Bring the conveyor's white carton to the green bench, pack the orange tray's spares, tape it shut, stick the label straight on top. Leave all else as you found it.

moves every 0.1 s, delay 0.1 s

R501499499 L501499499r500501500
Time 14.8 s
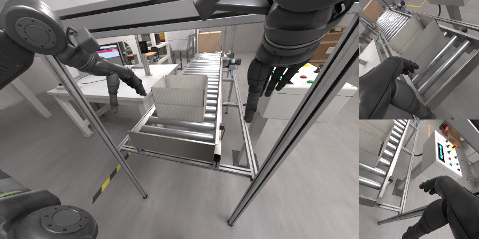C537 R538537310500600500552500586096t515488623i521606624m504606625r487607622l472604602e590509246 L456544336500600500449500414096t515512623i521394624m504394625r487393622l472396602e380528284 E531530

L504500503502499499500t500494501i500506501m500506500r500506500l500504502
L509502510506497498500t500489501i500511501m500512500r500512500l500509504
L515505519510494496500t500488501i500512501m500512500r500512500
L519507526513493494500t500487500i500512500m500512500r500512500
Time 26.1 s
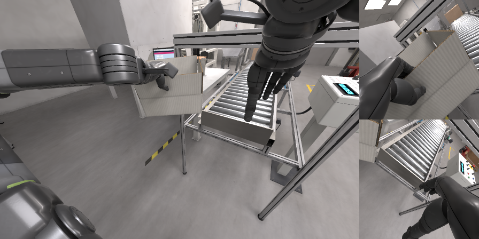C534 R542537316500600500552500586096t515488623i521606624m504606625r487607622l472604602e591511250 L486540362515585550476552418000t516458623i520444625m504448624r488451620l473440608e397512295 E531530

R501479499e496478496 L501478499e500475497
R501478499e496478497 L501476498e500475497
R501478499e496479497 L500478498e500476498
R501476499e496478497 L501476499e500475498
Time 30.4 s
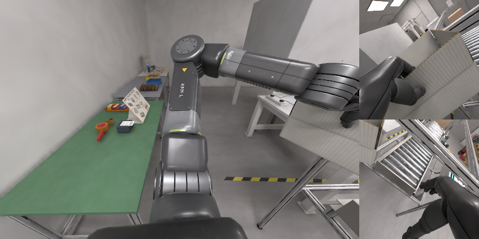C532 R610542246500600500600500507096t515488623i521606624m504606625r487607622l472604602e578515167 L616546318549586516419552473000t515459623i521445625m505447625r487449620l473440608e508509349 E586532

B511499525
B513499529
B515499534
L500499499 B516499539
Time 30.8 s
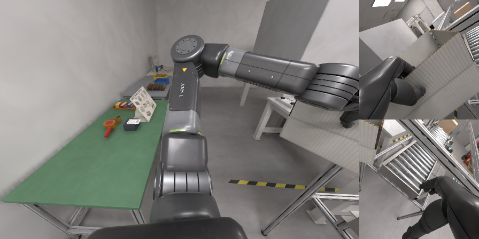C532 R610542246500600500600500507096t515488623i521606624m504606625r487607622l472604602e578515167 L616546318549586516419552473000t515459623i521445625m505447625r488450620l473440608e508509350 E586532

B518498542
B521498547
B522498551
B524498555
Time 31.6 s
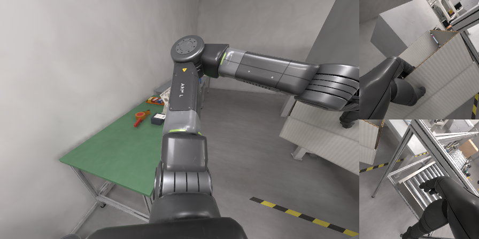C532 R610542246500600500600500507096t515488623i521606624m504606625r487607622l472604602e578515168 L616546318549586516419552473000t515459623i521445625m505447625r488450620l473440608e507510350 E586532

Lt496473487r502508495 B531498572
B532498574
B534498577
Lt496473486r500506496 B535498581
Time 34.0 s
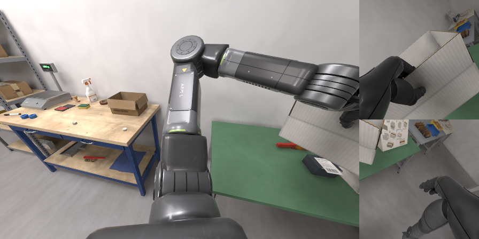C532 R610542246500600500600500507096t515488623i521606624m504606625r487607622l472604602e581515170 L615546318549586516419552473000t515459623i522445625m505447625r488449619l473440608e506510350 E586532

B531498572
B530499569
Li498521489 B528499566
B527498563
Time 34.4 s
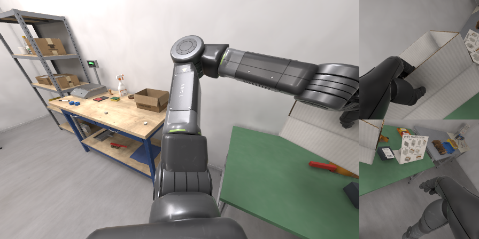C532 R610542246500600500600500507096t515488623i521606624m504606625r487607622l472604602e578515168 L615546318549586516419552473000t515459623i522445625m505447625r488449619l473440608e507510350 E586532

B526498559
B524498555
B522498552
B520498547
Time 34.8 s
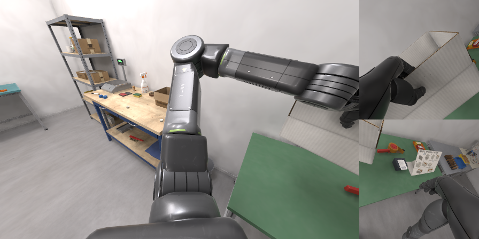C532 R610542246500600500600500507096t515488623i521606624m504606625r487607622l472604602e578515167 L615546318549586516419552473000t515459623i521445625m505447625r488450619l473440608e507510350 E586532

B519499543
B517499538
B515499535
B513499530
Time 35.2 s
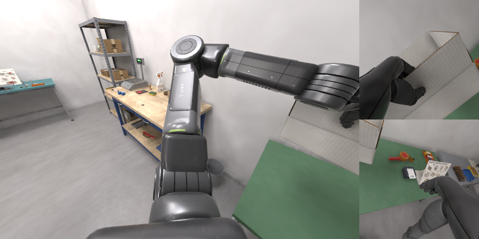C532 R610542246500600500600500507096t515488623i521606624m504606625r487607622l472604602e578515168 L615546318549586516419552473000t515459623i521445625m505447625r488450619l473440608e507510350 E586532

B511499525
B509499520
B506499516
B504499511
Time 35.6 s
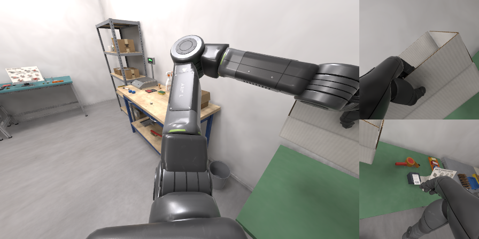C532 R610542246500600500600500507096t515488623i521606624m504606625r487607622l472604602e578515167 L615546318549586516419552473000t515459623i521445625m505447625r488450619l473440608e507510349 E586532

B503499506
B502499503
B501496504
B502491508
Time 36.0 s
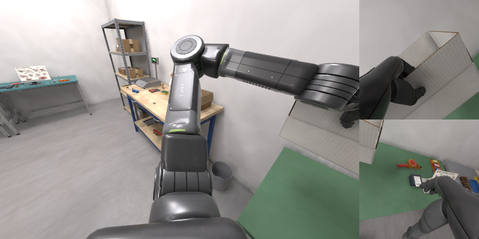C532 R610542246500600500600500507096t515488623i521606624m504606625r487607622l472604602e578515167 L615546318549586516419552473000t515459623i521445625m505447625r488450619l473440608e508509349 E586532

B504486513
B506481518
B507476524
B509471529
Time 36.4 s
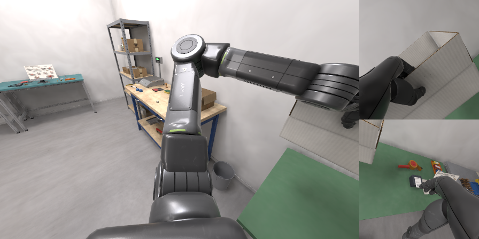C532 R610542245500600500600500507096t515488623i521606624m504606625r487607622l472604602e578515166 L616546317549586516419552473000t515459623i521445625m505447625r488450619l473440608e508509348 E586532

B511466533
B512461537
B513458541
B515454545
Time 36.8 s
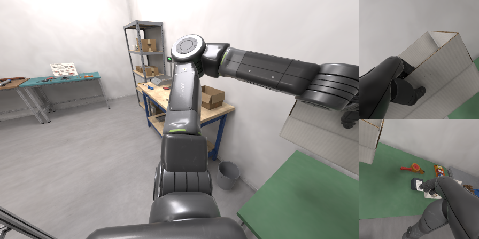C532 R610542245500600500600500507096t515488623i521606624m504606625r487607622l472604602e580515165 L616546318549586516419552473000t515459623i521445625m505447625r488450619l473440608e507509347 E586532

B517450550
B518446554
Lt497473486i499522488m500506497r501505497 B519442557
B520440559
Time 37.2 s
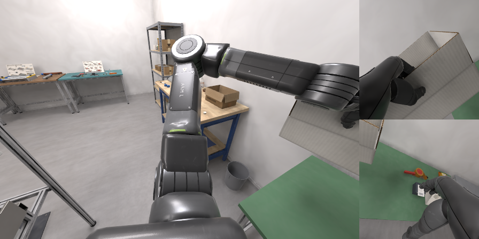C532 R610542245500600500600500507096t515488623i521606624m504606625r487607622l472604602e579515166 L616546318549586516419552472000t515459623i521445625m505447625r488450619l473440608e508509349 E586532

B522437562
B523436564
B524432567
B524430569
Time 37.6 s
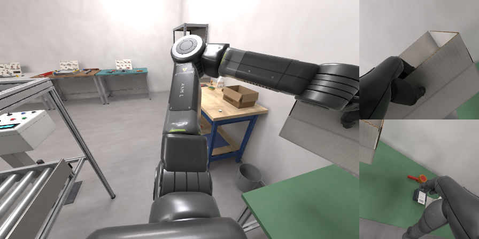C532 R610542246500600500600500507096t515488623i521606624m504606625r487607622l472604602e579515167 L616546318549586516419552473000t515459623i520445624m504447625r488449619l473440608e508509349 E586532

B524430569
B525428571
B526427572
B526427572
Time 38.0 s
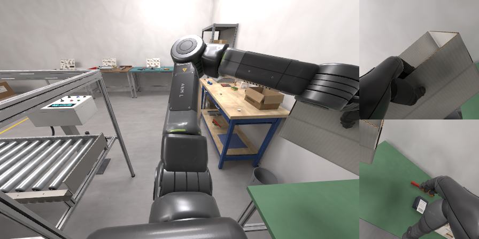C532 R610542246500600500600500507096t515488623i521606624m504606625r487607622l472604602e579515167 L616545318549586516419552473000t515459623i520445624m504447625r488449619l473440608e508509349 E586532

B526428571
B526427572
B525429571
B525429571
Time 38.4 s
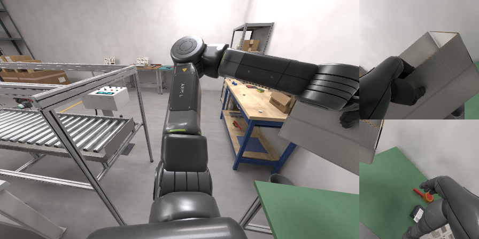C532 R610542246500600500600500507096t515488623i521606624m504606625r487607622l472604602e578515168 L616546318549586516419552473000t515459623i520445624m504447625r488449619l473440608e508510350 E586532

B524430569
B524431568
B523435565
B522437563
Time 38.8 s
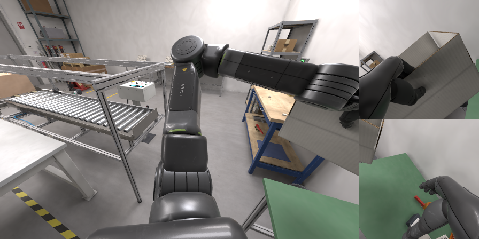C532 R610542246500600500600500507096t515488623i521606624m504606625r487607622l472604602e578515168 L616546318549586516419552473000t515459623i520445624m504447625r488449619l473440608e508510350 E586532

B520440559
B519442557
B518446554
B517449550
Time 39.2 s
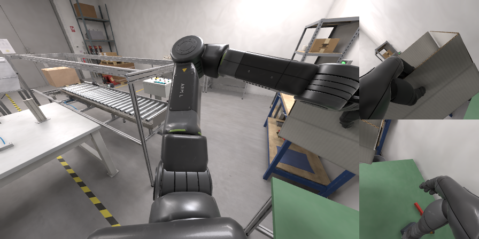C532 R610542246500600500600500507096t515488623i521606624m504606625r487607622l472604602e578515168 L616546318549586516419552473000t515459623i520445624m504447625r488449619l473440608e507510350 E586532

B516453546
Lt498473487r500504498 B514456543
B513460539
B511465533
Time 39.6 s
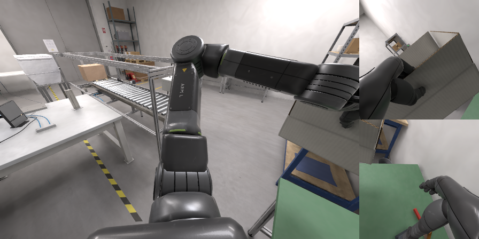C532 R610542246500600500600500507096t515488623i521606624m504606625r487607622l472604602e579515167 L616546318549586516419552473000t515459623i520445624m504447625r488449619l473440608e506510348 E586532

B509470529
B508475525
B506480521
B505485515
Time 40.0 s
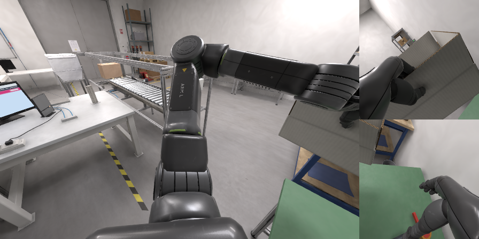C532 R610542246500600500600500507096t515488623i521606624m504606625r487607622l472604602e578515168 L616546318549586516419552473000t515459623i520445624m504447625r488449619l473440608e507510350 E586532

B503489510
hold
hold
hold
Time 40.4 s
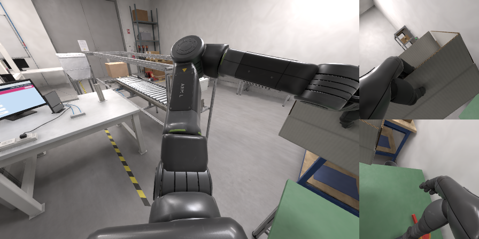C532 R610542246500600500600500507096t515488623i521606624m504606625r487607622l472604602e578515168 L615546318549586516419552473000t515459623i520445624m504447625r488449619l473440608e507510350 E586532

hold
hold
hold
hold
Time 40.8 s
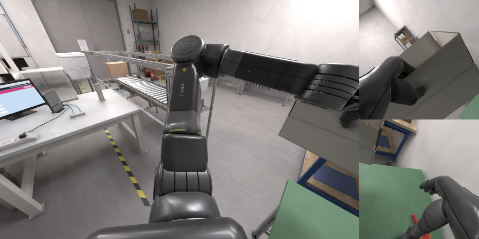C532 R610542246500600500600500507096t515488623i521606624m504606625r487607622l472604602e578515167 L616546318549586516419552472000t515459623i520445624m504447625r488449619l473440608e508510349 E586532

E494501
E478505
E453510
E424516
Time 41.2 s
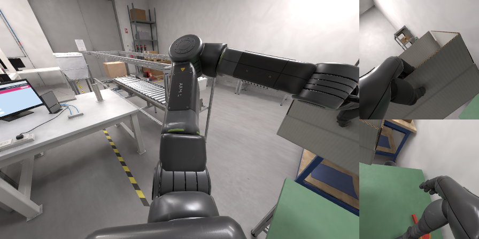C532 R609542249500600500600500509096t515488623i521606624m504606625r487607622l472604602e579515169 L613546321549586518420552471000t515459623i520445624m504447625r488449619l473440608e504509350 E584532

R499499499 E397521
E372527
E352531
E336534
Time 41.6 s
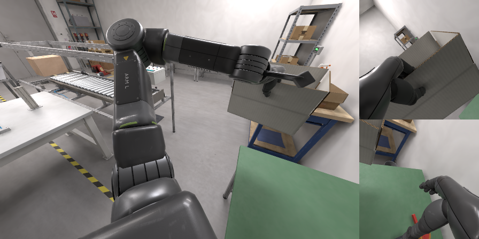C537 R594540288500600500589500546096t515488623i521606624m504606625r487607622l472604602e596513204 L571544357539586534436552443000t515459623i520445624m504447625r488449619l473440608e459508343 E563537

E326536
E322537
E325536
E334534
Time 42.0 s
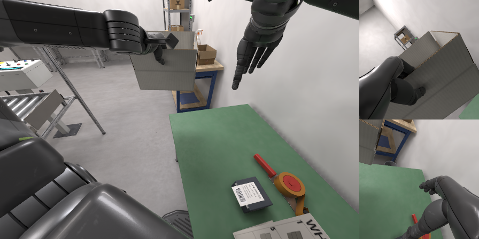C545 R532537337500600500537500593096t515488623i521606624m504606625r487607622l472604602e589510274 L470541374507586551489552415000t515459623i520445624m504447625r488449619l473440608e394505290 E522545

E348531
E368528
E391523
E418517
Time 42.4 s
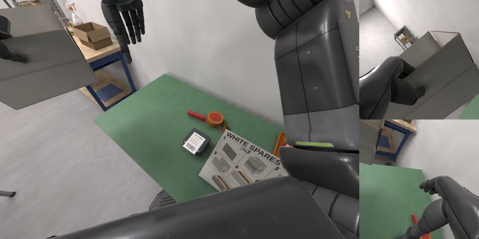C553 R459535335500600500471500596096t515488623i521606624m504606625r487607622l472604602e542507322 L387538325473586544545552427000t515459623i520445624m504447625r488449619l473440608e380502213 E483553

E449510
hold
hold
hold
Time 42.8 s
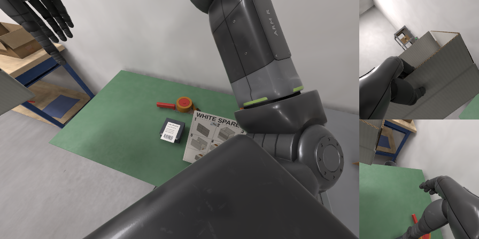C556 R432534321500600500445500584096t515488623i521606624m504606625r487607622l472604602e516506331 L366537291462586535563552442000t515459623i520445624m504447625r488449619l473440608e391501181 E467557

hold
hold
hold
L499501496499504499500
L495504492498509497500
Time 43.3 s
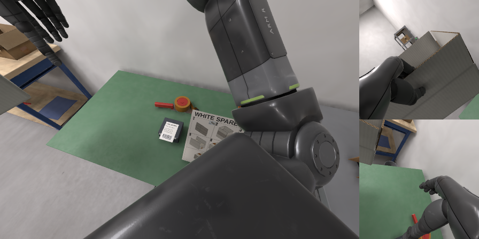C556 R431534320500600500445500583096t515488623i521606624m504606625r487607622l472604602e514506331 L365537289462586534564552443000t515459623i520445624m504447625r488449619l473440608e391501180 E466557

L491507487497513494500
L491509485497516493500
L495514486497518493500
L502519489498519495500
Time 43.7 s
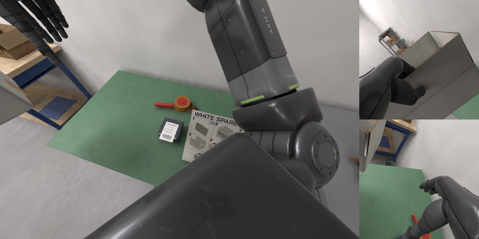C556 R431534320500600500445500583096t515488623i521606624m504606625r487607622l472604602e514506331 L362541285476590537556544430000t515459623i520445624m504447625r488449619l473440608e388511172 E466557

L514529495499520497500
L526537500500521500500
L534544502500521501500
L536545502501521502500
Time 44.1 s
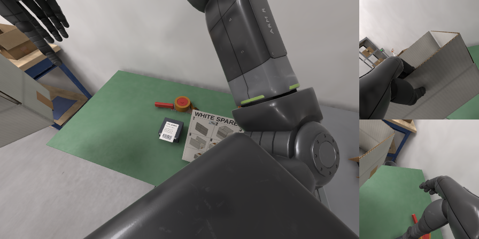C556 R431534320500600500445500583096t515488623i521606624m504606625r487607622l472604602e515506331 L370556283490591540534541415000t515459623i520445624m504447625r488449619l473440608e383533165 E466557

Re498500499 L535545502501520502500e491578502
L535545502501520501500e496578505
L534544502501520501500e502561505
L535545503501521501500t499473486i499521489m500507496e505544503
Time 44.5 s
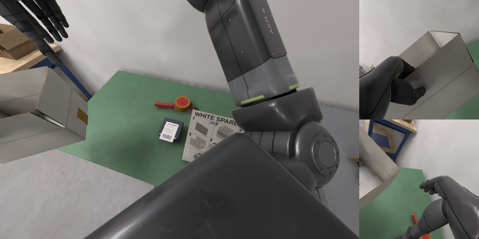C556 R431534320500600500445500583096t515488623i521606624m504606625r487607622l472604602e515506331 L382572283499591542512542410000t515459623i520445624m504447625r488449619l473440608e381554166 E466557

L534544503501521502500e506533502
L534544503501520502500
L534545502501520501500
L534545503501520501500i498520490
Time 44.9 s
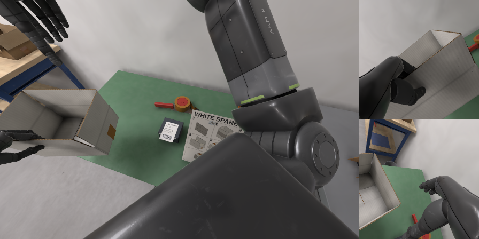C556 R431534320500600500445500583096t515488623i521606624m504606625r487607622l472604602e515506331 L395590284509590542486543411000t515459623i522445624m503447625r488448619l473440608e383569167 E466557

L531545503501520501500
L526544503501517501500
L518542502500511501500t499474487i499521489
L511538502499505501500
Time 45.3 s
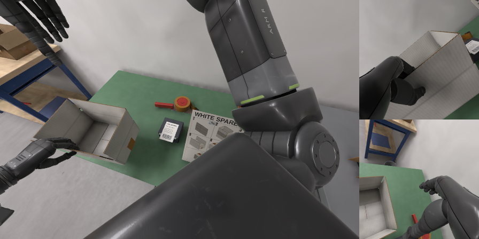C556 R431534320500600500445500583096t515488623i521606624m504606625r487607622l472604602e515506331 L406608285518590539465543417000t515459623i520445625m503447625r488448619l473440608e386583171 E466557

L505535502498501501500
L502534502
L501530502
L501524502499500500500
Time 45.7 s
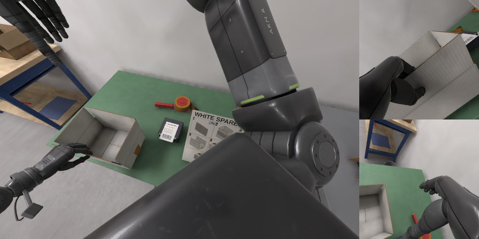C556 R431534320500600500445500583096t515488623i521606624m504606625r487607622l472604602e514506331 L408624286518591537462541417000t515459623i521445624m503447625r488448619l473440608e390592173 E466557

L502513501
hold
hold
L501498500
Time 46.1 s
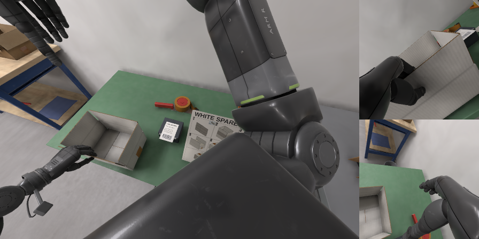C556 R431534320500600500445500583096t515488623i521606624m504606625r487607622l472604602e514506331 L408628286518592536462540417000t515459623i521445624m503447625r488448619l473440608e391594173 E466557

hold
hold
R502499500
R503498500
hold
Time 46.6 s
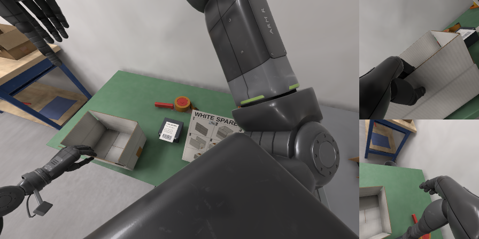C556 R431534320500600500445500583096t515488623i521606624m504606625r487607622l472604602e515506331 L408628286518592536462540417000t515459623i521445624m503447625r488448619l473440608e391594173 E466557

hold
hold
L501502501
L500505502500499499500
L500507502499499499500
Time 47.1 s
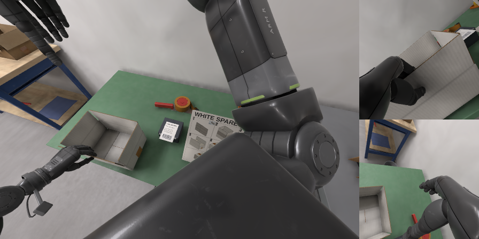C556 R431533320500600500445500583096t515488623i521606624m504606625r487607622l472604602e515506331 L408629287518592536462540417000t515459623i521445624m503447625r488448619l473440608e391595174 E466557

L501506502499499499500
L502504501499500499500
hold
hold
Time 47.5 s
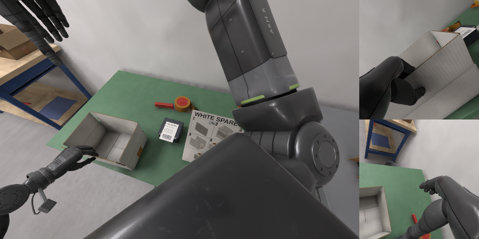C556 R431533320500600500445500583096t515488623i521606624m504606625r487607622l472604602e515506331 L408631287519592535464539416000t515459623i521445624m503447625r488448619l473440608e392596174 E466557

hold
Lt499480491i499517492m501505497r501503499
L501499500t499493498i500506498m500502499r500501500
Lt500501500i499499500m500499500r500499500
